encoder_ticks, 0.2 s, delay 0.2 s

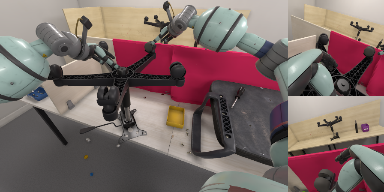R joints 103 59 -87 88 -124 60 -71, 721 -384 476, 61 41 -67, 56 -83 1, 93, tips 15 -7 125, 24 100 126, 6 101 125, -10 40 66. L joints 84 17 -65 93 -123 63 -89, 614 -115 443, 0 -72 -69, -100 -1 0, 77, tips 15 -1 124, 24 -92 126, 6 -93 125, -10 -40 66. Torso joints 468. Camera 127 -35 645, 71 -32 -63, -41 -91 1
3216,2725,1054,3054,635,2729,1236,93,15,-7,125,24,100,126,6,101,125,-10,40,66,2999,2245,1305,3103,645,2761,1031,77,15,-1,124,24,-92,126,6,-93,125,-10,-40,66,468

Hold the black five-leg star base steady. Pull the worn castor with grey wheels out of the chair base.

3166,2660,1043,2988,590,2683,1272,79,15,1,125,24,100,125,6,93,125,-10,40,67,2973,2204,1278,3072,594,2732,1051,61,15,-10,124,24,-85,126,7,-84,125,-10,-40,66,468
